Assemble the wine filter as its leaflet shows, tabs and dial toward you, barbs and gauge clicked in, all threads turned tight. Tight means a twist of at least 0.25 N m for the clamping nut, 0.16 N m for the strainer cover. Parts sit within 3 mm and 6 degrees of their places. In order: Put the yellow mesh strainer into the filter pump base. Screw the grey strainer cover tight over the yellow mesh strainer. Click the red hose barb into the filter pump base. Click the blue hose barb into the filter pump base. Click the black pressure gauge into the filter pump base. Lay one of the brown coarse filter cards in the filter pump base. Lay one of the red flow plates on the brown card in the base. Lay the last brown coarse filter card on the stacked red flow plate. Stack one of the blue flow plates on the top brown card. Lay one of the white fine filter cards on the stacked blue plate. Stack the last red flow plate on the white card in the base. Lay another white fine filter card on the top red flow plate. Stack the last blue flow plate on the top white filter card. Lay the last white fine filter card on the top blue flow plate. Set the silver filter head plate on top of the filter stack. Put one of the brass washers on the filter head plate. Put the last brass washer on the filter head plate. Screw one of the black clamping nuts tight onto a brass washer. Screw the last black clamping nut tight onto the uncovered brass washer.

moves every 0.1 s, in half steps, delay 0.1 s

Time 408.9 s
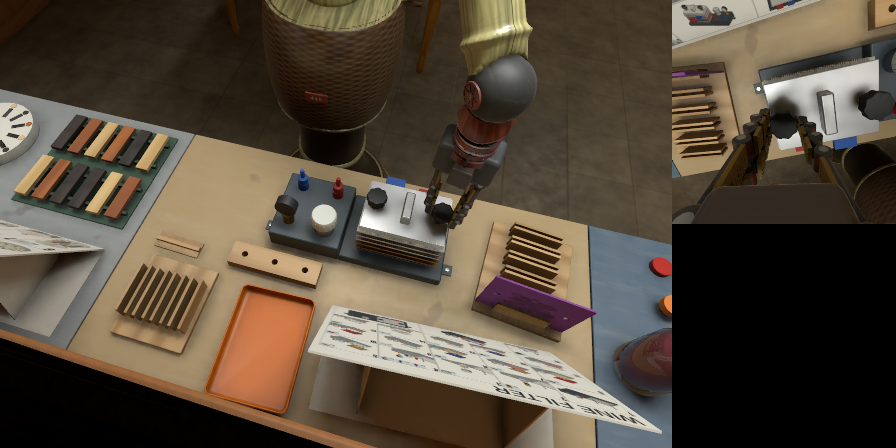C560 R552656351499600501415499553035e525518427

R500496503500622500500
R499496502500622500500
R499496502500622500500
R499498502500622500500
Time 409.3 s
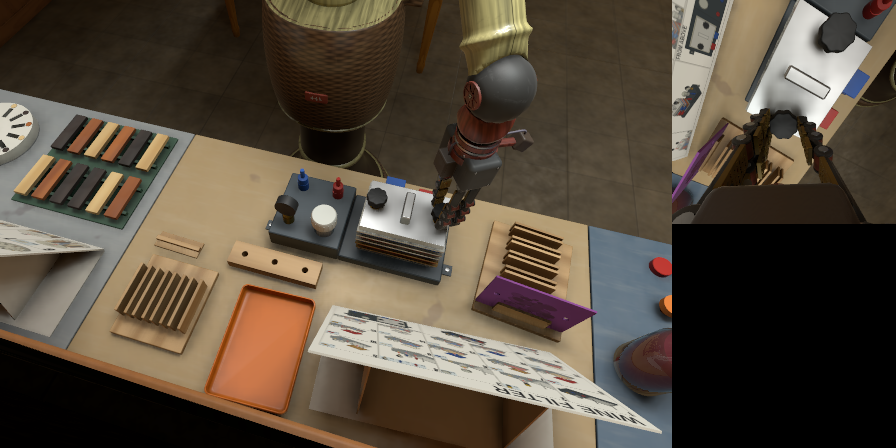C560 R552656351499600501484499599035e525518427

R499498502500622500500
R499498502500622500500
R499498502500622500500
R499498502500596500500
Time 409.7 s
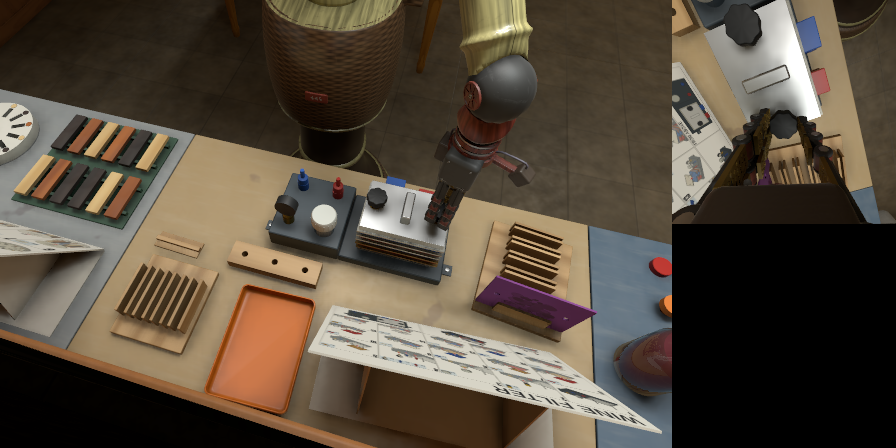C560 R552656351499600501564500577035e525518426

R499496502500550500500
hold
hold
R499496502500500500500
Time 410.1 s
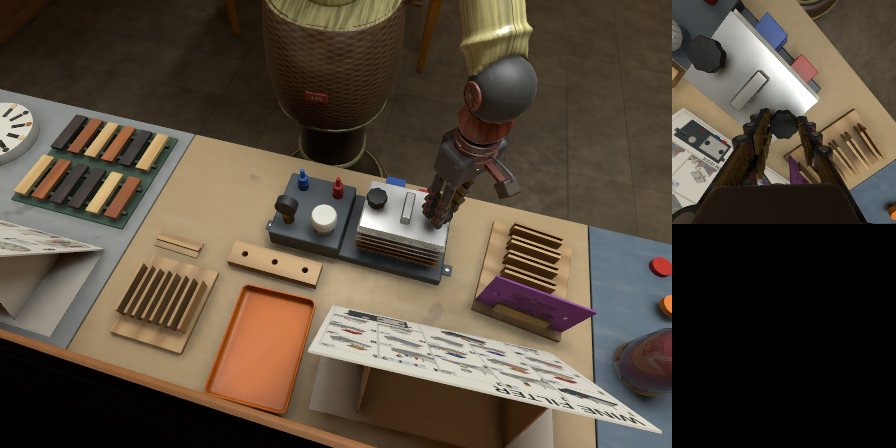C560 R552656351499600501585500552035e525518426

Re504504483
hold
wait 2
R497496500500500500510
hold
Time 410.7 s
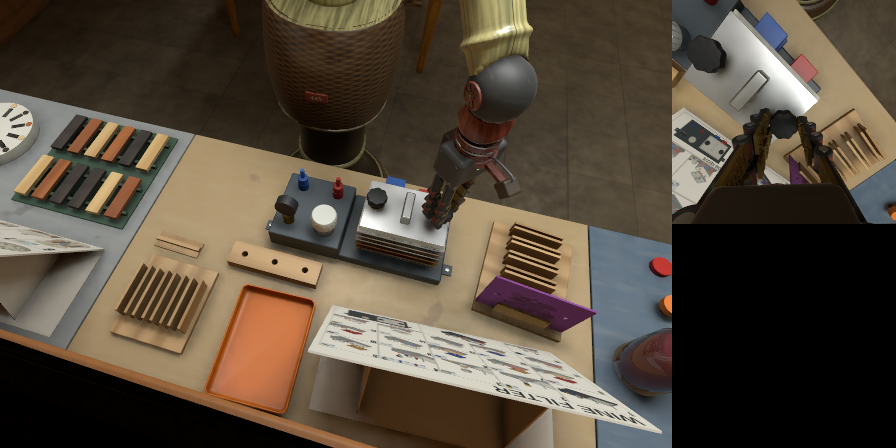C560 R552656351499600501586500552035e526518426

hold
hold
R498498503
hold
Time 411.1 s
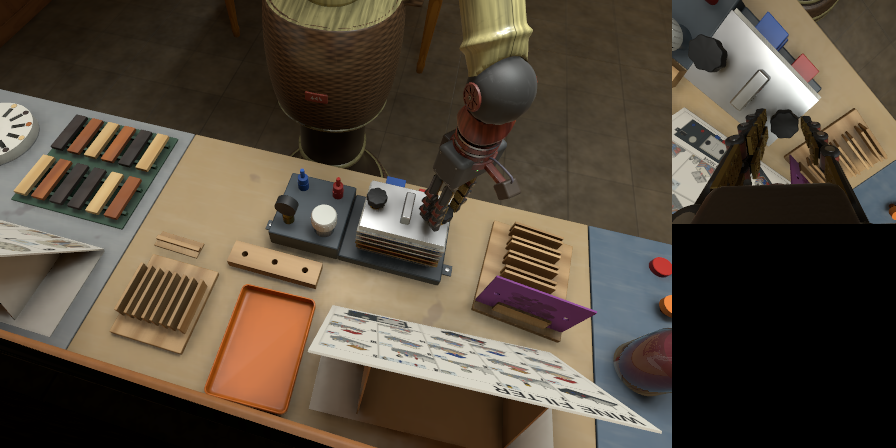C560 R552656350499600501586500552046e525518426

R499496504500476500500
R499496504500432500500
R498496503500398500500
R499496502500384500500
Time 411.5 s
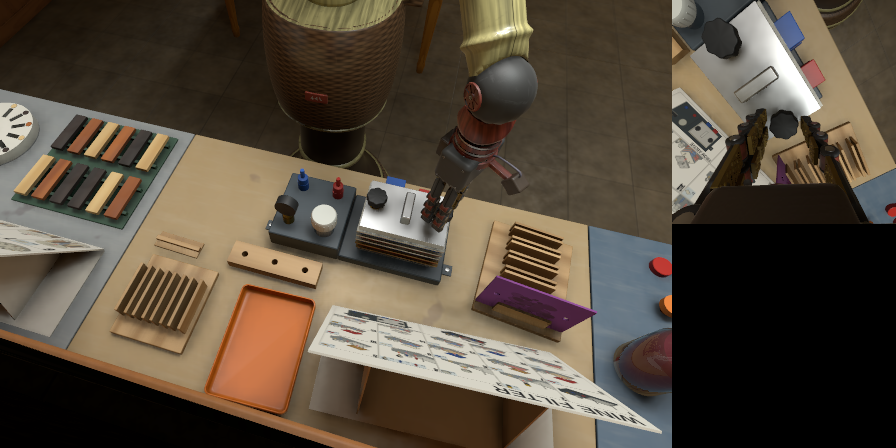C560 R552656351499600501566500575046e526518426

R499496502500382497500
R498496503500382497500
R498496503500382500500
R498496503500382500500
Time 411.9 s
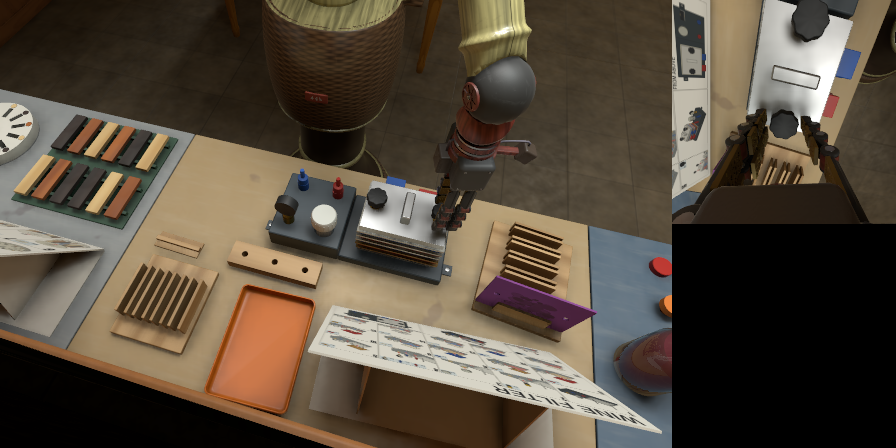C560 R552656351500600501490499600046e525518426

R500496503500384500500
R499496502500384500500
R499496502498382499500
R498496503500382500500
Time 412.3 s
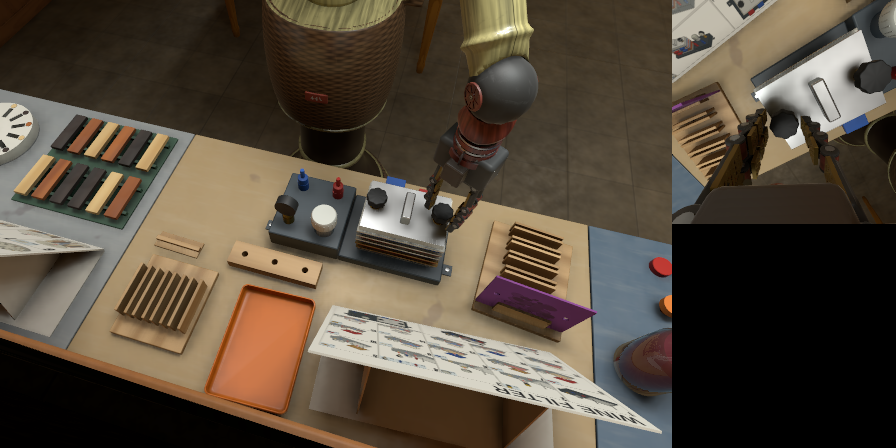C560 R552656350499600501420499560046e526518426

R498496503500384500500
R498496503500384500500
R499498502501382498500
R499496502500382500500
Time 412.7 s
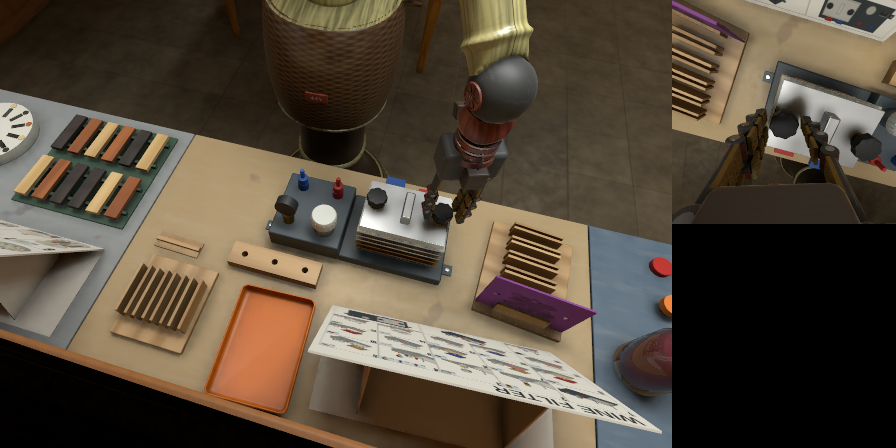C560 R552656351499600501402499483046e526518426

R499496502498382499500
R498496503498384499500
R498496503500384500500
R498496503500382500500
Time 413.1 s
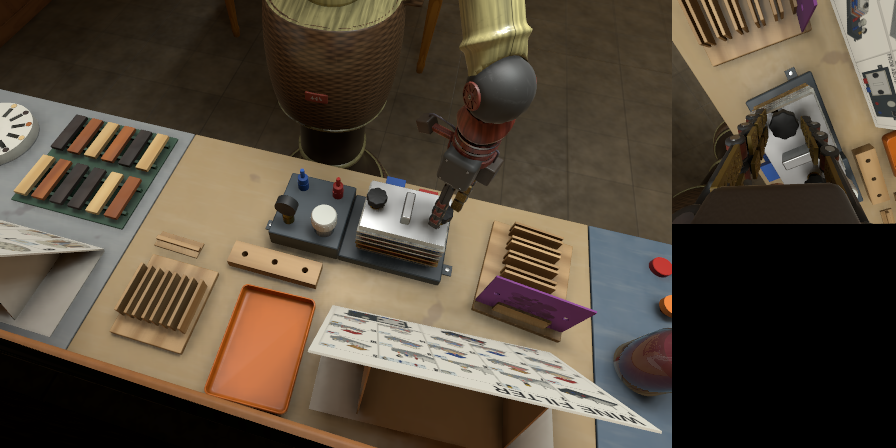C560 R552656351499600501446500416046e525518426

R499496502500382500500
R498498503500384500500
R499496502500384500500
R499496504500382497500
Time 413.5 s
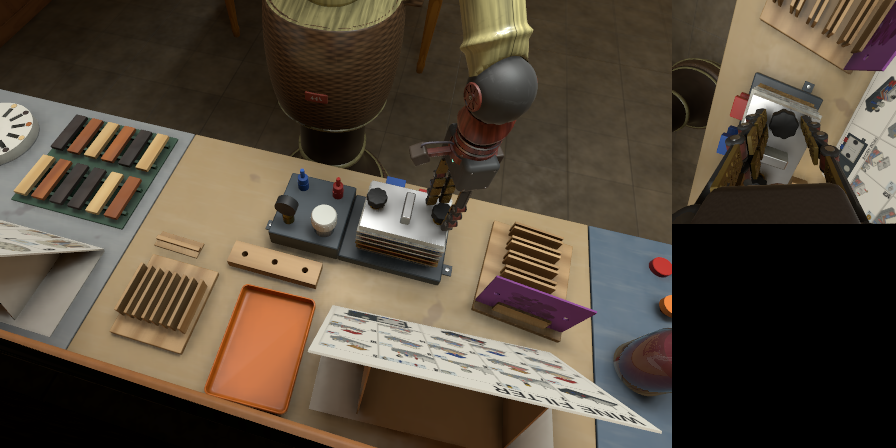C560 R552656351499600501525501403046e526518426

R500496503500406497500
R498496503500452500500
R499496502499486502500
hold
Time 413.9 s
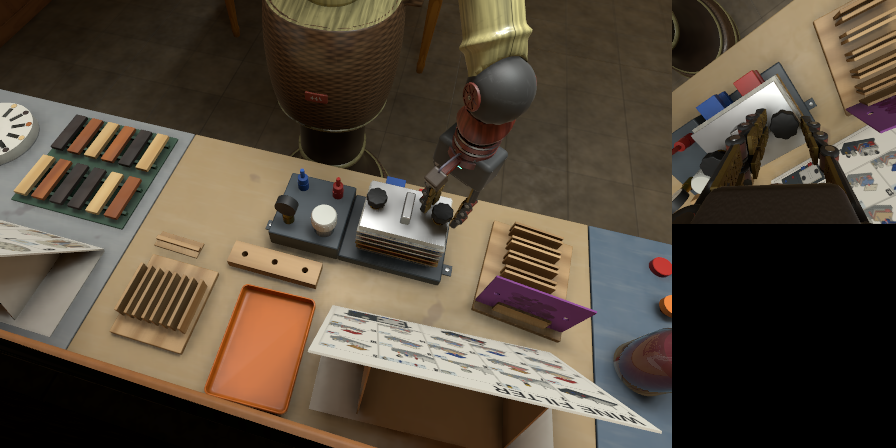C560 R552656351499600501570501429046e525518426

hold
R498496503500502500460
R498496503500500500460
R498496503500500500460
hold
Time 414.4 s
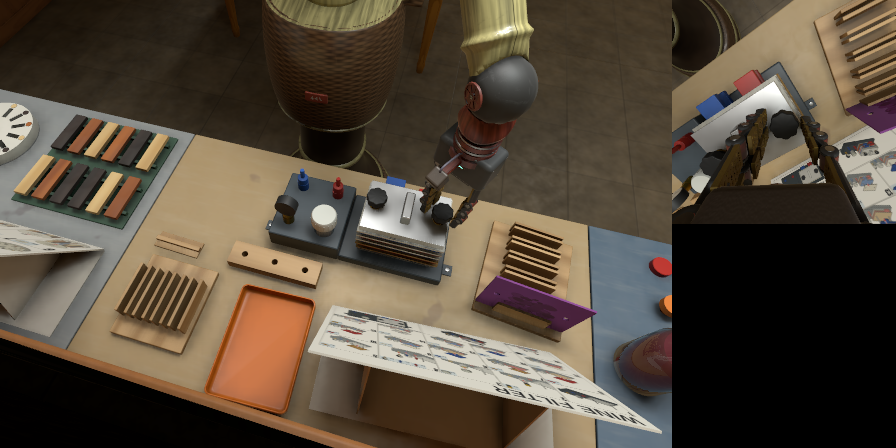C560 R552656351499600501570501429043e526518426

R499496502500500500460
hold
hold
hold
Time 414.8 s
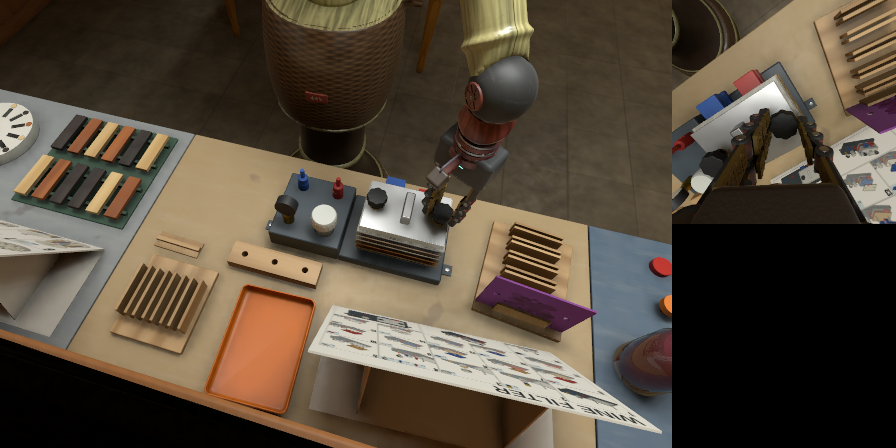C560 R552656351499600501570501429036e526518426

hold
hold
R498496503500526500500
R498496503500574500500
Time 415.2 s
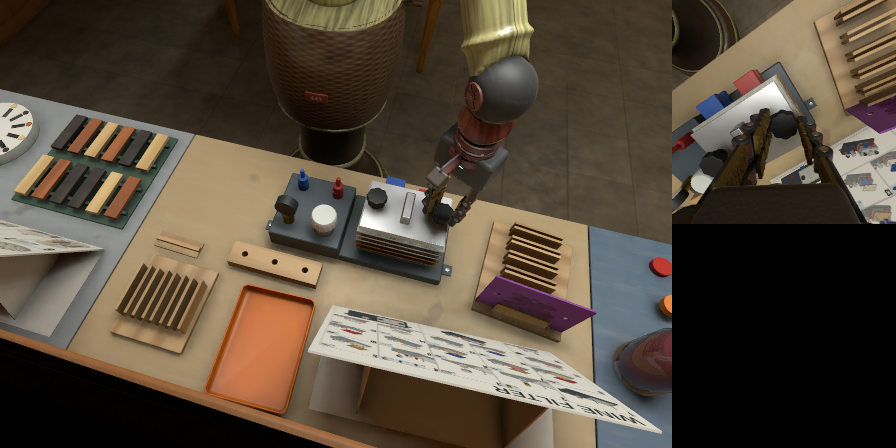C560 R552656351499600501570501428036e526518426

R498496503500610500500
R498496503500624500500
R498496503500626500500
R498496503500626500500
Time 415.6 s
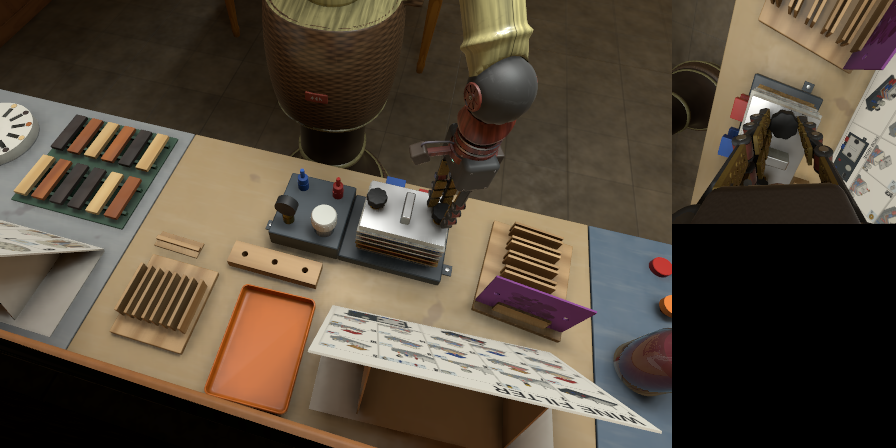C560 R552656350499600501502501400036e525518426

R498496503500626500500
R498496503500626500500
R498496503500626500500
R498496503500624500500
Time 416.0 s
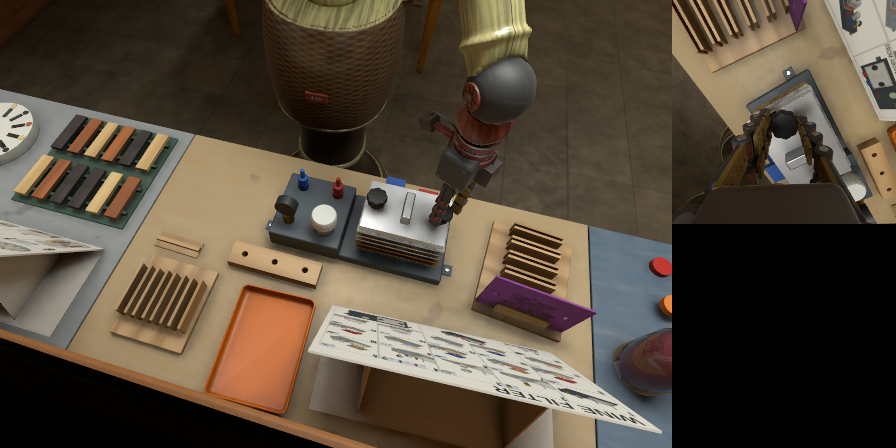C560 R552656350500600501424500435036e525518426

R498496503502624501500
R498496503502626501500
R498498503502626501500
R499498504502626501500
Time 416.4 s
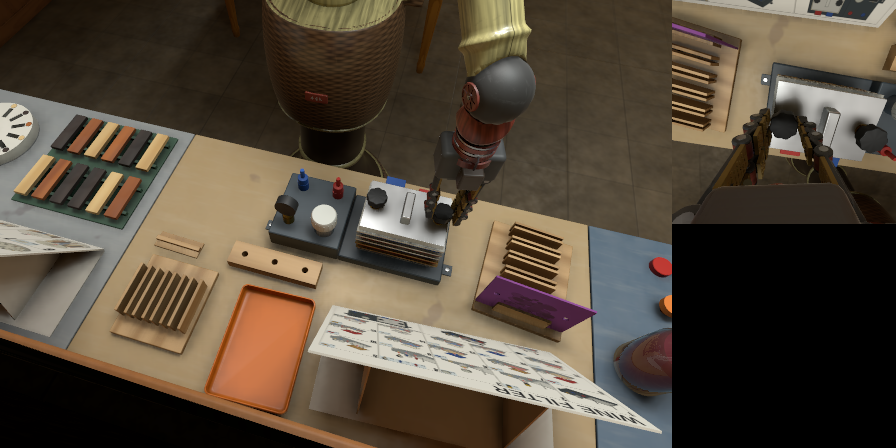C560 R552656350500600501402500517036e525518426

R499496504502612501500
R499496504502586501500
R499496504502566501500
R499496504502560501500
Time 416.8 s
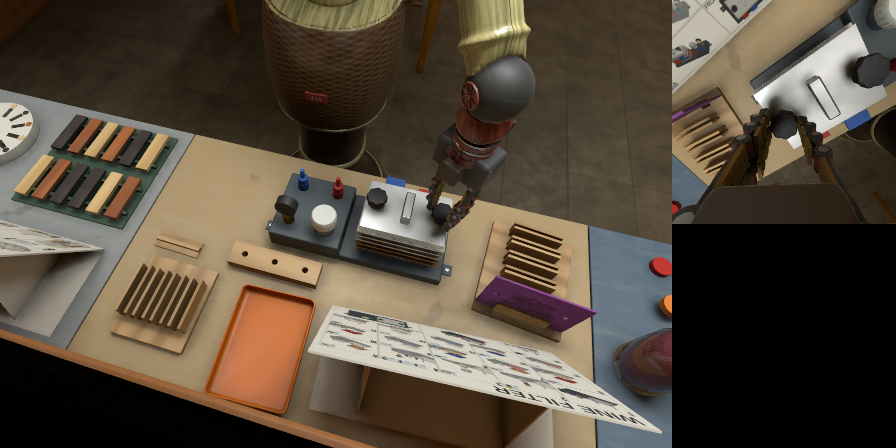C560 R552656350500600500436500577036e525518426

R499496504502560501500
R499496504502560501500
R499496504502550501500
R498496503503536500500
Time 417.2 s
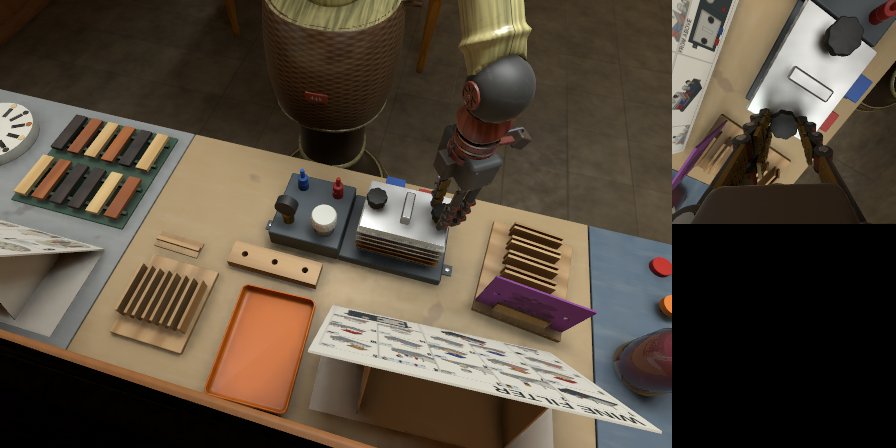C560 R552656350499600500473500596036e525518427

R499496502503526500500
R499496502503522500500
R500496503503520500500
R500496503503520500500
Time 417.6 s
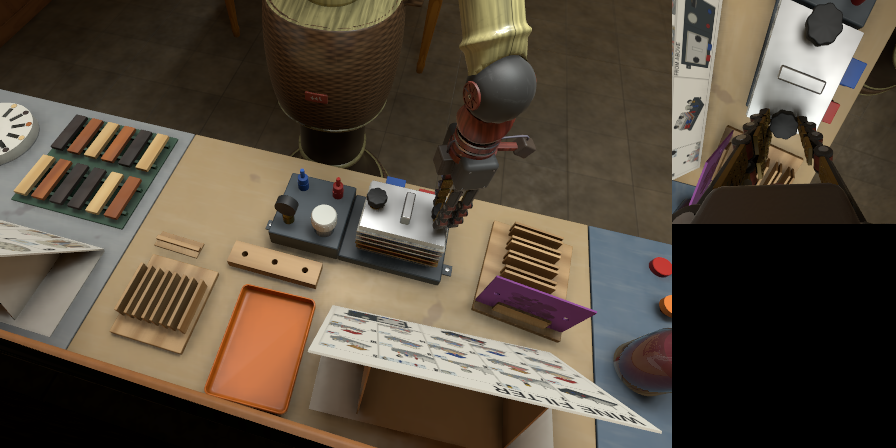C560 R552656350499600500489500599036e525518426

R499496502500500500500
hold
hold
hold
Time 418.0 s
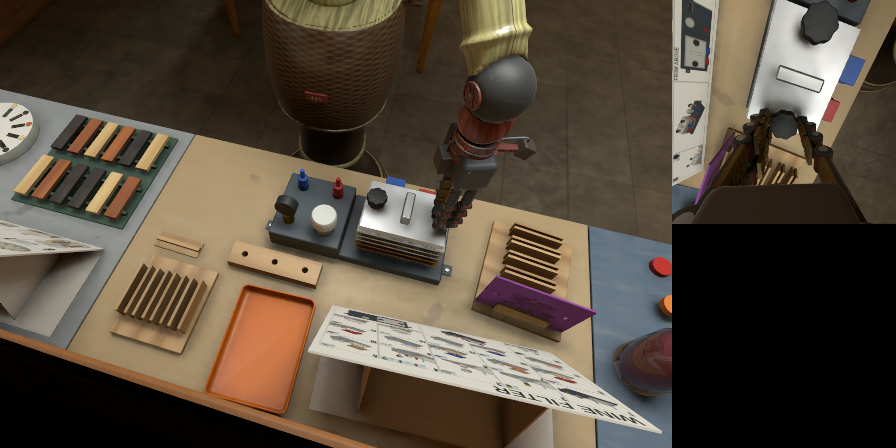C560 R552656350499600500492500600036e526518426

hold
R499496502500500500500
R499496502500510500500
R499496502500520500500
R499496502500520500500
hold
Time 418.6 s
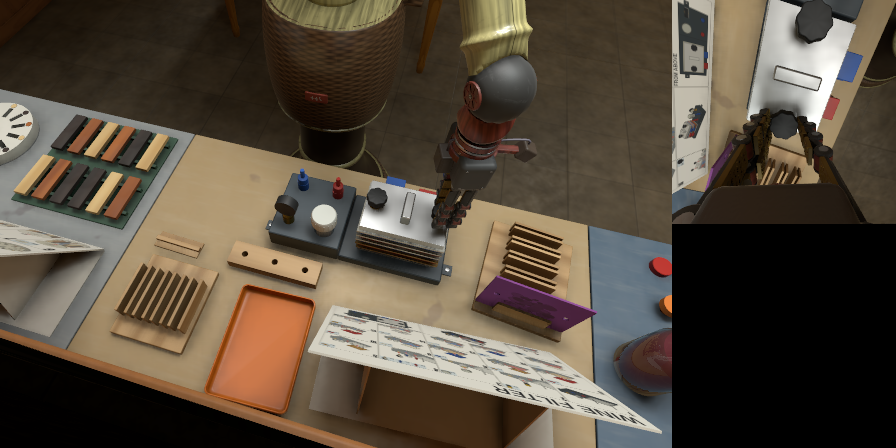C560 R552656351499600500499500600036e526518426

hold
R499496502500502500524
hold
hold
hold
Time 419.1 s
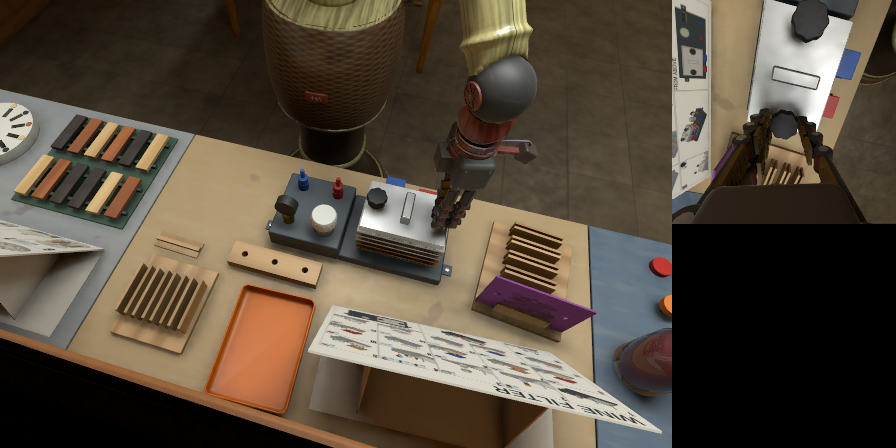C560 R552656350499600500501500600037e526518426

hold
hold
hold
hold
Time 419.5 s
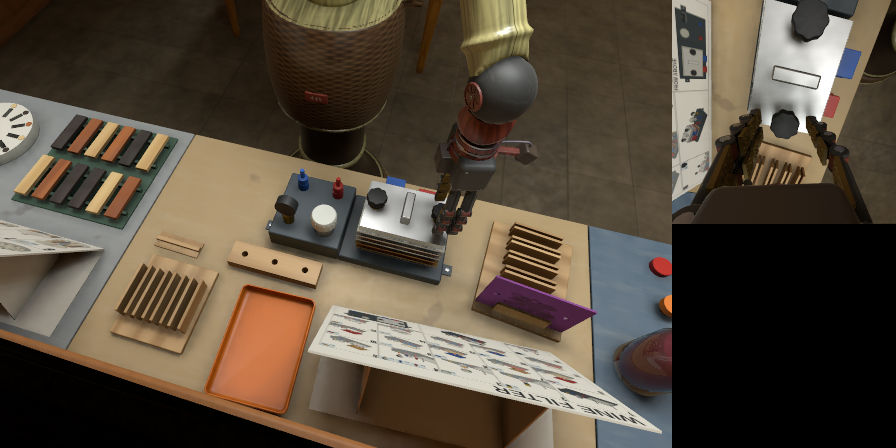C560 R552656350499600500501500600060e526518426

R498492503
R498470503
R499444504
R500416510
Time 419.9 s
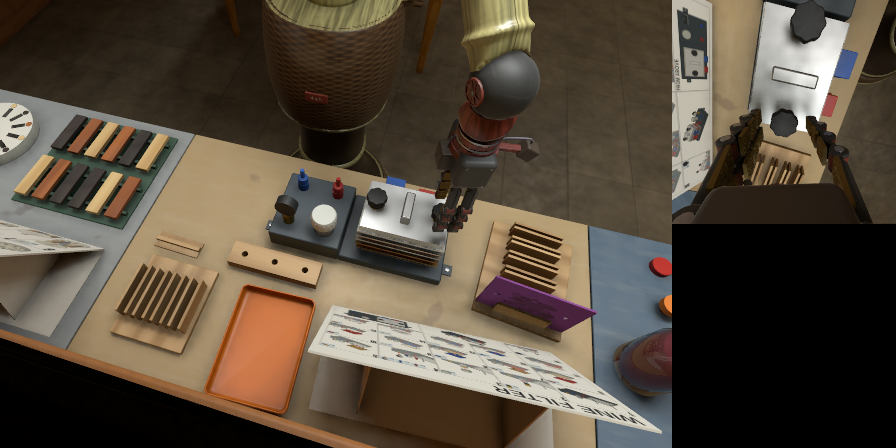C560 R552653350499600500502500600060e525517427

R502402518
R504396525
R505402531
R504422525
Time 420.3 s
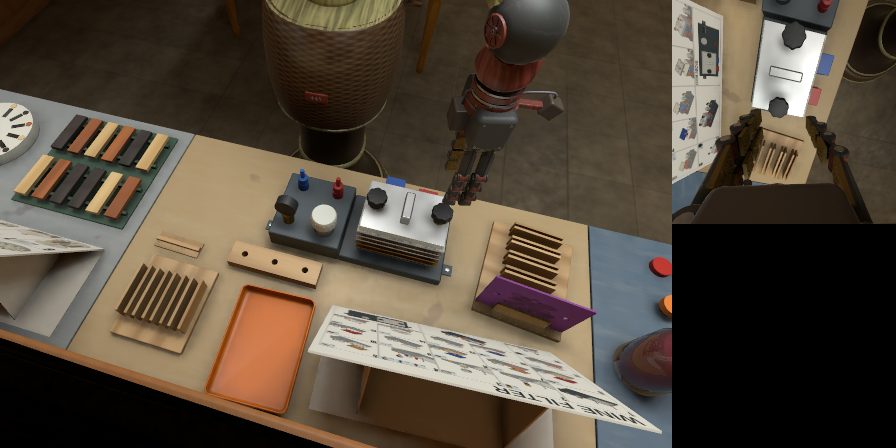C560 R552635354499600500502500600060e523508436

R503444517
R501472508
hold
hold
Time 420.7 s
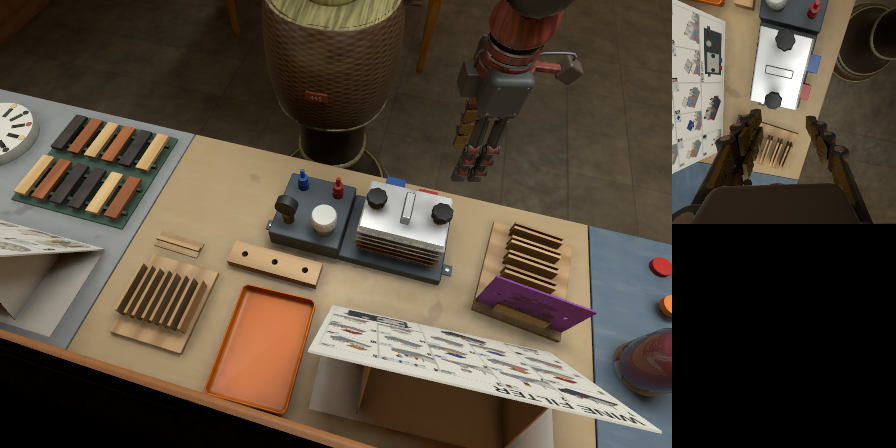C560 R553625356499600500502500600060e521503442

hold
hold
hold
R498496506
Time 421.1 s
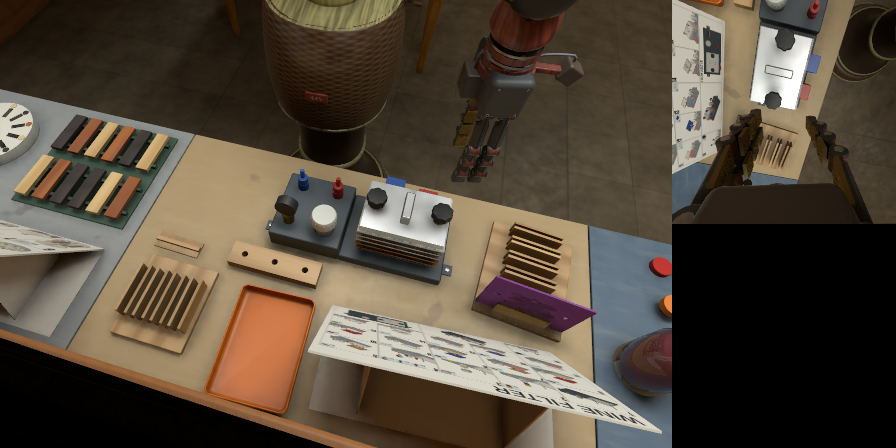C560 R553625356499600500502500600060e521503442

hold
hold
hold
hold
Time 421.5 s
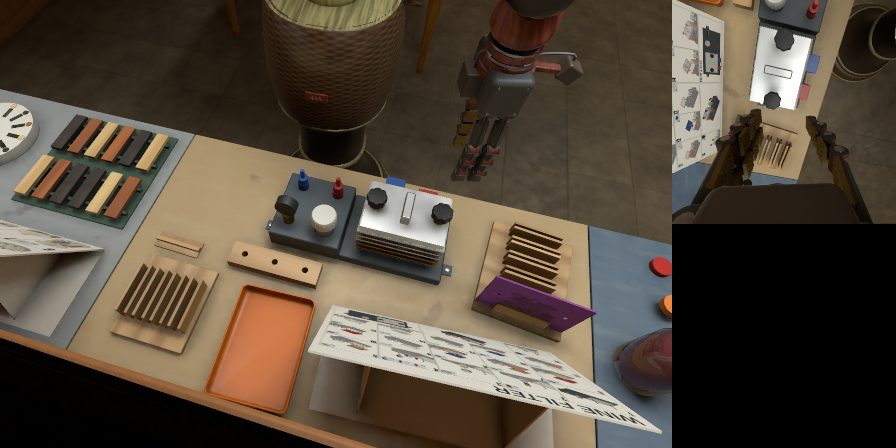C560 R553625357499600500502500600060e521503443

hold
hold
hold
hold
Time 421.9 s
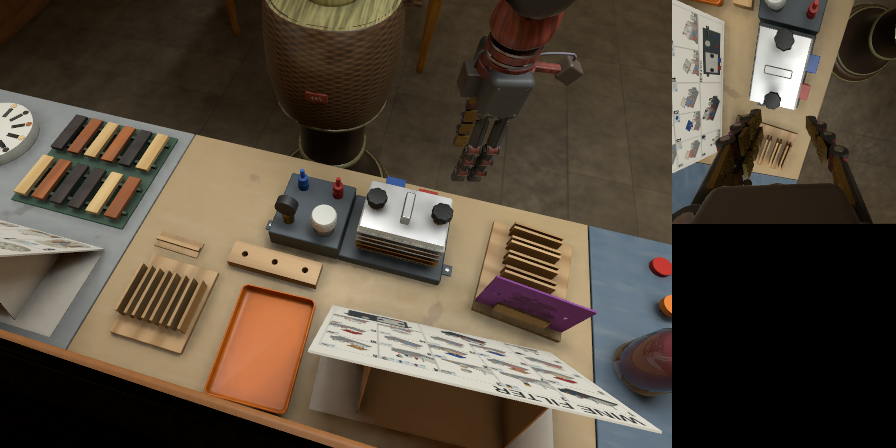C560 R553625357499600500502500600060e521503443

hold
hold
hold
hold
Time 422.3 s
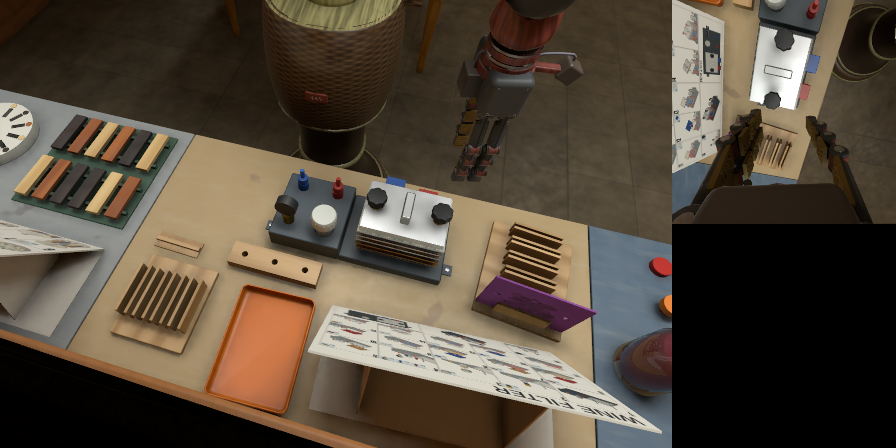C560 R553625357499600500502500600060e521503443

done
